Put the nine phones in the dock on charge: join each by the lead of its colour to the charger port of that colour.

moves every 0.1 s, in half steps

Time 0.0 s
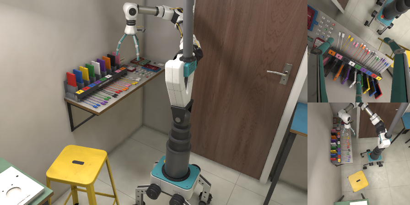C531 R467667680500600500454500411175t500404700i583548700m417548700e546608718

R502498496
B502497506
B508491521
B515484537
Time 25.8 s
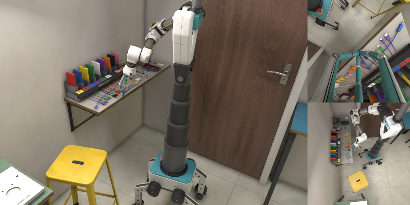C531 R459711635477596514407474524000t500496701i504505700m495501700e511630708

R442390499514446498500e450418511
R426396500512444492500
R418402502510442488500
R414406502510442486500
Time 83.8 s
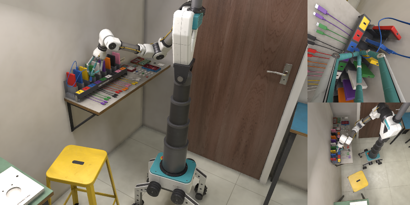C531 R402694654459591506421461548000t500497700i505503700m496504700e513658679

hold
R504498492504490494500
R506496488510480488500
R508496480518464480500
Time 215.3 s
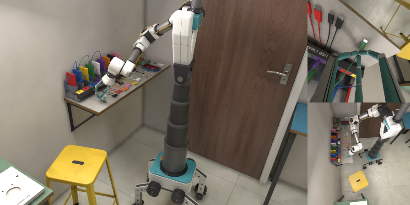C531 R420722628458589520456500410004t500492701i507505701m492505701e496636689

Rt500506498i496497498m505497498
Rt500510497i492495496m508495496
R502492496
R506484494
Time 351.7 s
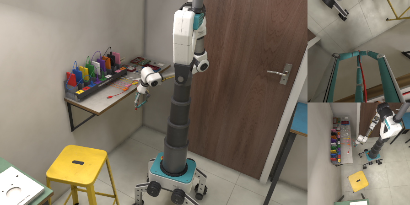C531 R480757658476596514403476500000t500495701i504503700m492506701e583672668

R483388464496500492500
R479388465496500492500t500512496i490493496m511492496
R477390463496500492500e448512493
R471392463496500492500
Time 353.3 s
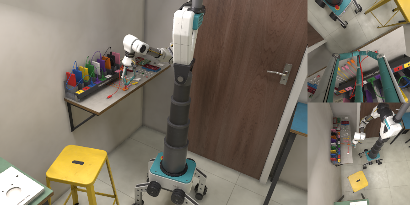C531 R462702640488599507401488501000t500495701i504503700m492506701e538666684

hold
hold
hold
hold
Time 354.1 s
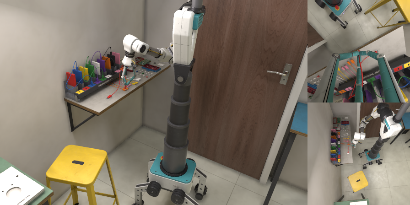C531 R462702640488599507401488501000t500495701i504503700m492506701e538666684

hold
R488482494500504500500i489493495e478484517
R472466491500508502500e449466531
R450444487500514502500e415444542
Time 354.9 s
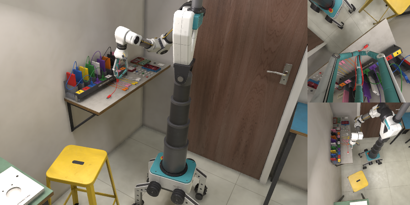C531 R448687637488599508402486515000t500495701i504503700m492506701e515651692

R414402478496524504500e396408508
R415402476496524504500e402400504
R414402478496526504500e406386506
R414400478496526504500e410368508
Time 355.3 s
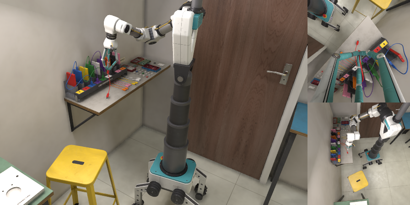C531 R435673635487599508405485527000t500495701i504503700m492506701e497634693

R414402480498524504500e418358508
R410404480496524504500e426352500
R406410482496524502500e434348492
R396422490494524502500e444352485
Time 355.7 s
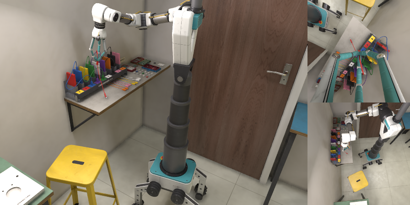C531 R418655631487599508411484543000t500495701i504503700m492506701e484610692

R388434495494522500500e451374469
R380452507492520500500e457414455
R376468513492518498500
R374484519490516496500
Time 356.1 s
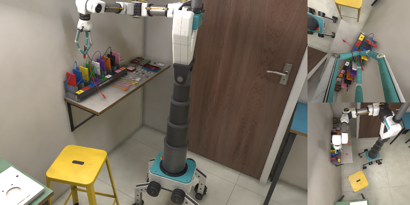C531 R398647632489599506417487554000t500495701i504503700m492506701e475592685

R375500521490514496500
R387528521492512496500
R408560518494508498500
R440586513
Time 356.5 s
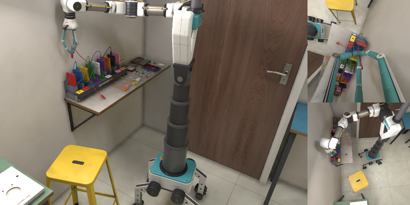C531 R378650636493600501421494561000t500495701i504503700m492506701e468590669

R468598507500502502500
R490590504
R498572502
R502542500
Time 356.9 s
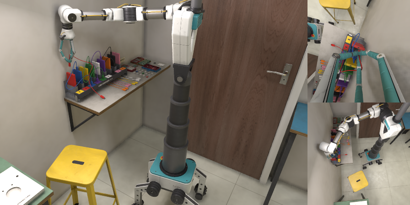C531 R374665637493600501421494562000t500495701i504503700m492506701e468597664

R502520498
hold
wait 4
R504498496
hold
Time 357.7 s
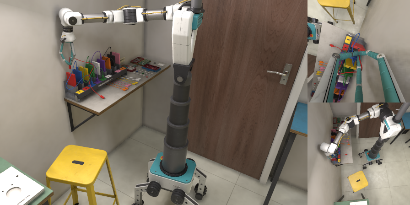C531 R374668637492600501421493562000t500495701i504503700m492506701e468598664

hold
hold
R504508496
R504518496
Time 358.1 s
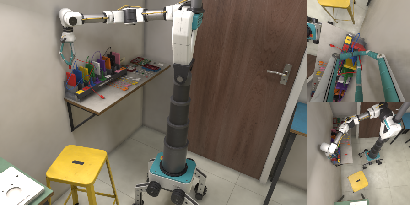C531 R374669637492600501421493562000t500495701i504503700m492506701e468599664

R504524496
R504524496
R504516496
hold
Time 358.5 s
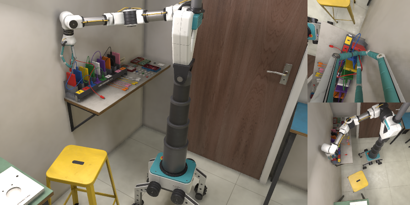C531 R374673637492600501421494562000t500495701i504503700m492506701e468601664

hold
R502498498
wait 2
R502502492506500498500
R500504490510500498500
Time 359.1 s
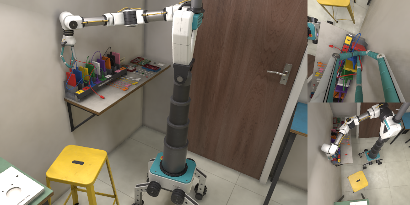C531 R374673637493600502421493562000t500495701i504503700m492506701e468601663

R500506488510500498500
R500506494
R502506496
R504506498i490493496
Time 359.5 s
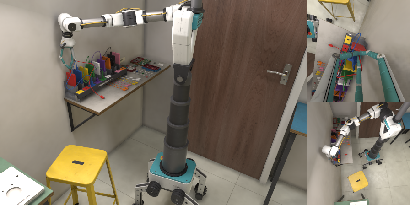C531 R374675636493600506421491561000t500495701i504503700m492506700e467601660

R502504500m511492496
R498504502500500502500i489493495m512491495
R496502502500500504500
R496502504500498504500
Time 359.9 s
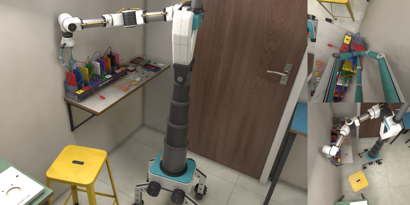C531 R373675636492600506421490561000t500495701i504503700m492506700e467601660

R494502506500490502500
R492502506500484502500
R494502502500488500500
R502502498500500500500
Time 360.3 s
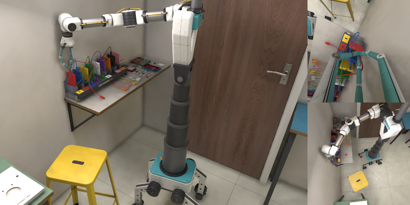C531 R372675638491599505418490556000t500495701i503503700m492506700e467601660

R512502490500518500500
R520504486500528500500
hold
R506504496500506500500
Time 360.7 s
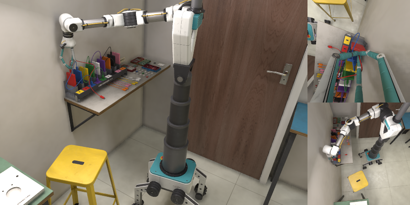C531 R374675636491599506425490565000t500496701i503503700m493506700e468602661

R498504500500494500500
R496504502500488500500
R498504502
R500504500
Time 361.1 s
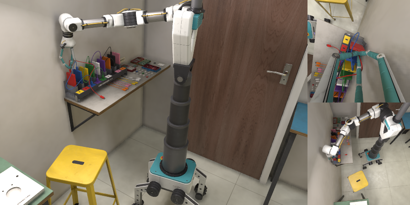C531 R373675637491599506422489562000t500496701i503503700m493506700e468602661

hold
hold
R502508496
R502512498
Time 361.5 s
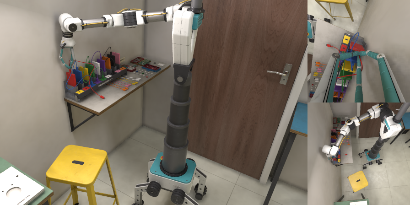C531 R373675637491599506422489561000t500496701i503503700m492506700e468602661

R502516498
R502518498
R504522498
R504524498
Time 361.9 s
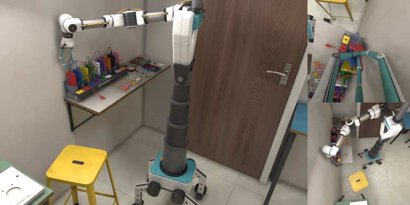C531 R373676637490599506422489561000t500496701i503503700m492506700e467602660

hold
hold
hold
hold
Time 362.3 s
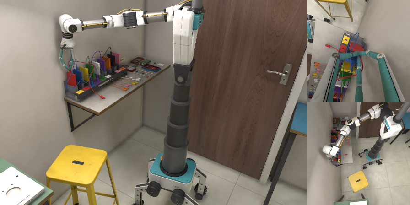C531 R372676637490599506422489561000t500497700i504503700m493507700e468603660

R504520498
R504522498
R504524498
R504526500
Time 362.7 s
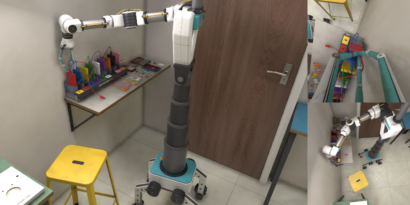C531 R372676636490599506422489561000t500497700i504503700m493507700e467603659

Rt500513496i487492495m514489495
Rt500514495i485491494m516488494
Ri483490493m517487494
Rt500515494i481489492m518486493
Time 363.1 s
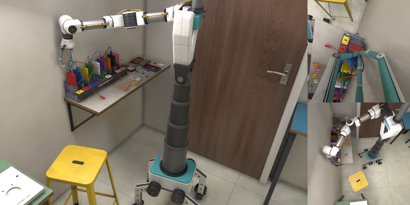C531 R372677636490599506422489561000t500498700i505502700m493508699e467603659

Rt500516494m519485493
Ri481490491
R506514500
R506508500
R506500500t500513494i483490492m516486493
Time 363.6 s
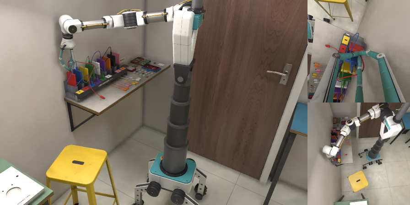C531 R372677637490599506422489561000t500498700i505503700m493508699e468603659

R506492500t500502497i493496496m507492497
R506490498t500490499i505503498m497498499
R506492498t500487499i510507499m493501500
Rt500488500i510509500m490502500
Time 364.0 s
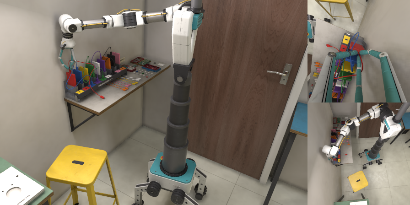C531 R373676637491599505422490561014t500486699i511506699m489507699e468603660

Rt500494501i506505501m494502501
Rt500499501i501501501
Rm501500500
R504494496t500500499i500499500m500501500e496490498
R508478494t500499500i501500500
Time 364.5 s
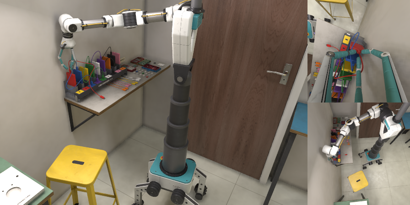C531 R373676637491599505422490561021t500483700i514508700m486508699e468602661

R514460490t500499500m499500500
R524444483
R537438475500496500500t500503500i497499500m502498500
R561446469504476500500t500506500i495497500m504498500
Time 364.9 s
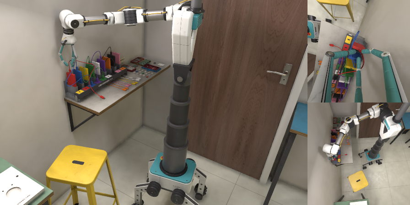C531 R376668635491599505421489561022t500483700i515508700m485508699e468600665

R583460470510454498500m504498500
R595480478514432498500t500506500i495497500m504498500e528504575
R592494486516420498500t500506500i495497500m504498500e530502573
R586504492518416498500t500506500i495497500m504498500e532502569
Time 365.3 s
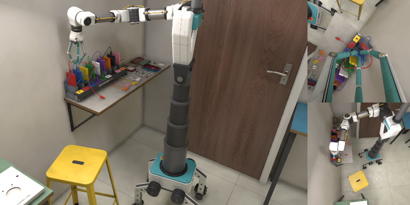C531 R390663631488599509406486531007t500491700i508505700m490506699e473600678

R580508494518414498500t500506500i495497500m504498500e531496563
R578510496518414498500i495498500m504498500
R576510496518414498500m504498500
R576510496518414498500m505497500
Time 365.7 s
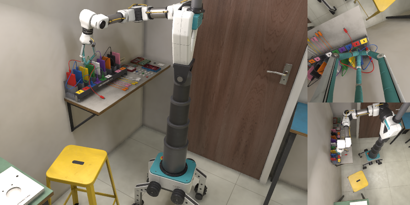C531 R403665631483598512403485480000t500495700i505504701m494504700e478600688

R574510496518414498500t500506498i493495497m505497498
R574514498518414498500t500507497i492495496m506496497
R574518498518414498500t500506498m505497497
R574526500518414500500t500506498i492495497m506496498e539492553
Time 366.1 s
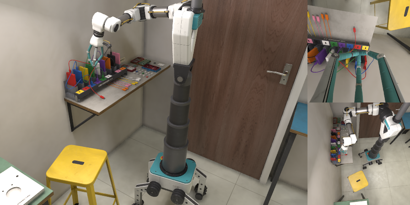C531 R414667631476596512425490434000t500496700i504504700m494504700e484599697

R574536502518414500500t500506498m506496498e541498551
R564560508516420500500e543510547
R548586511514430498500
R520608516510452498500
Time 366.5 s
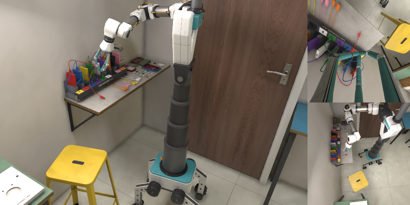C531 R425677632471595509464498407000t500496700i504504701m494504700e491600704

R494620518t500505498i493495497
R474626517502490500500t500502498i496497497m503498498
R468628517t500496499i503501499m498501499
R468622515t500492499i507504499m495503499
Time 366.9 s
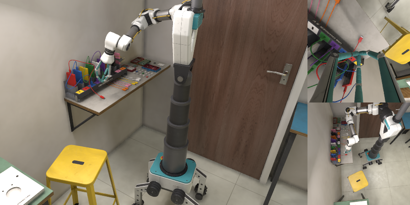C531 R422698635471595508475500403000t500494699i505504700m494504699e493610704

R470614513t500492500m495503500e503550478
R476594509
R480570506t500499500i501500500
R488540502
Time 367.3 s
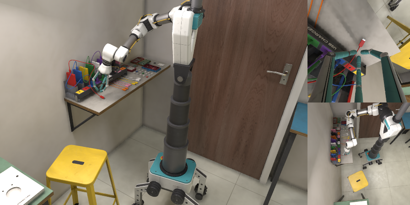C531 R418714637471595508475500403014t500486699i511507699m489506699e493618700

hold
R500504498
hold
hold
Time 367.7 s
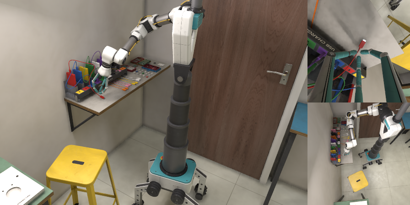C531 R417717638470595508475500403013t500487699i511507699m489506699e493619699

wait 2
R500498498
R498498498
hold
R500496496
hold
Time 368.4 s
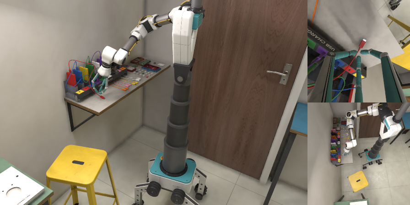C531 R416717638470595508475500403013t500487699i511507699m489506699e493619699

hold
hold
R496510498
R492522500500502500500
R490530500
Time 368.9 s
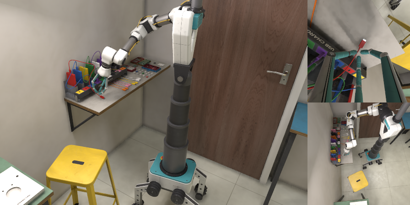C531 R416718638470595508475500403013t500487699i511507699m489506699e493620698

R492528502
R494524500
R494520500
R496512498
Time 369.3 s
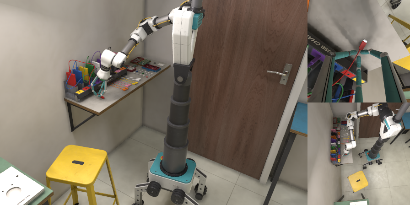C531 R414724638471595508474500403013t500487699i511507699m489506699e493623696

R498506498
hold
Rt500502500i498499500m502499500
Rt500504500i496498500m504498500
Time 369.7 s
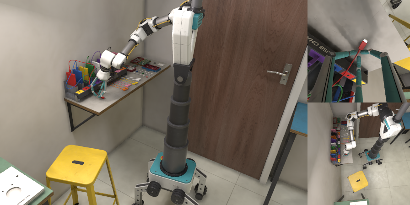C531 R414725638471595508474500403012t500487699i511506699m489506699e493623696

Ri496497500
Rt500504500i496497500m504498500
Rt500504500i496497500m504497500
Rt500505500i495497500m505497500
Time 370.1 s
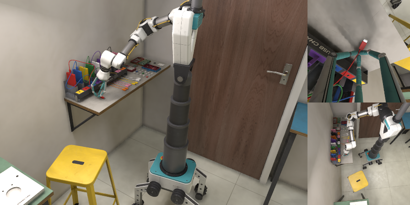C531 R414725638471595508474500403005t500491700i507505700m492505700e493623696

Rt500505500i495496500
Rt500507499i494496499m507496499
Rt500502499i493495499
Rt500505498i495496498m505497498
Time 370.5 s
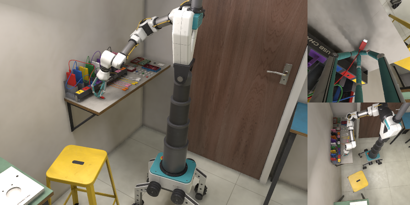C531 R414725638471595508474500403003t500491701i506504702m494504701e493623696

Rt500509497i490494496m509494496
hold
R502496498
R504488496
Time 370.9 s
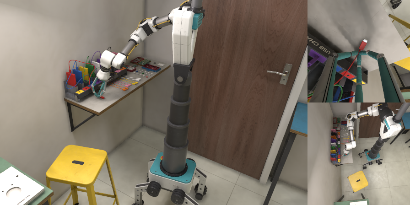C531 R414725638471595508474500403001t500492701i505504701m496504701e493623696

R508478494
R510470492
R510470492
R508478494
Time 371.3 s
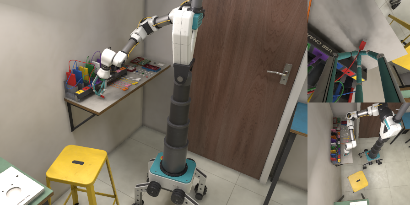C531 R415721637470595508474500403001t500492701i505504701m496504701e493622697

hold
hold
hold
R514498484500504498500
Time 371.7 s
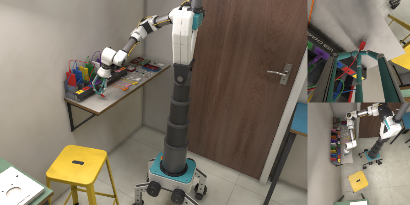C531 R416720637470595508474500403001t500492701i505504701m496504701e493621698

R527500469500508496500
R545502447498512494500e490512482
R560502431498516492500e491518476
R572502420496520492500e489524468
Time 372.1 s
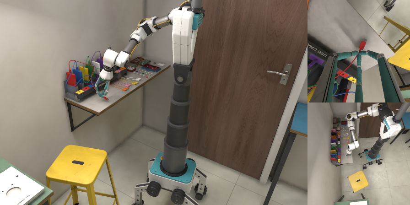C531 R424720629475596509467500406001t500492701i505504701m496504701e492623695

R578504412498522492500
R582516410502522502500
R582532414510522514500
R576556428519520536500
